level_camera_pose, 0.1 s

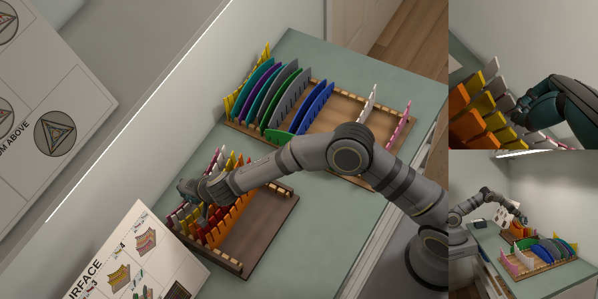R -272 1360 758, -8 99 11, -79 -13 59, 0, tips 13 32 104, 18 43 105, 4 44 105. Base. Camera 1453, -11 83 55, 99 14 0
R432840440492599511421487559000t500500500i500500500m500500500 B500500500

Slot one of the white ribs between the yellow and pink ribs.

R432841439492599511421487559000t502511496i498493498m500496498
